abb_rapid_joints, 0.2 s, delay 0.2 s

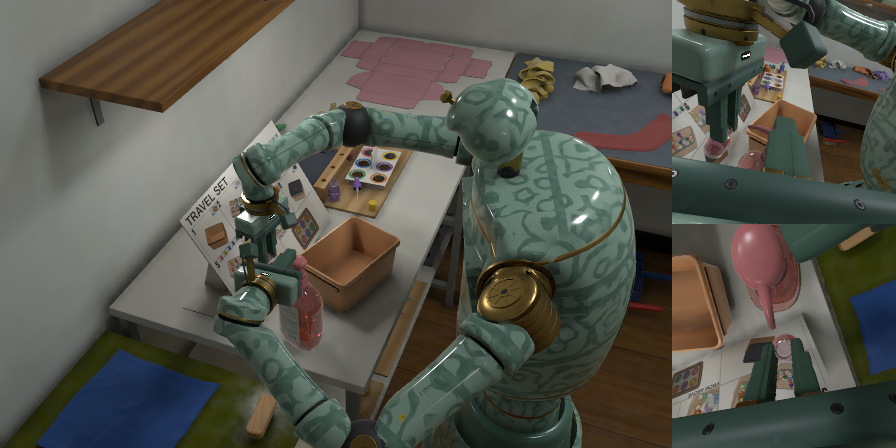R joints 107 6 -83 71 135 -122 134, 553 -1 986, -1 1 -100, 46 89 0, 16. L joints 71 42 -51 97 -64 77 94, 492 66 1046, -21 -96 -18, -98 22 1, 0. Torso joints 241. Base. Camera 276 1003 1898, 10 -77 -63, -99 -12 -2
T_ROB_R: MoveAbsJ [107.0,6.5,-82.9,70.9,135.1,-122.1,134.2], vmax, fine, tool0;
T_ROB_R: g_MoveTo 15.8;
T_ROB_L: MoveAbsJ [70.6,42.3,-51.0,96.8,-64.5,76.9,94.1], vmax, fine, tool0;
T_ROB_L: g_MoveTo 0.0;
Set_torso [241.4];
Set_base [0.0,0.0,0.0];

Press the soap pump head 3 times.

T_ROB_R: MoveAbsJ [108.1,7.0,-84.5,74.3,135.9,-120.2,140.3], vmax, fine, tool0;
T_ROB_R: g_MoveTo 0.0;
T_ROB_L: MoveAbsJ [70.2,41.2,-51.6,98.5,-65.1,74.2,96.2], vmax, fine, tool0;
Set_base [0.0,0.2,0.0];
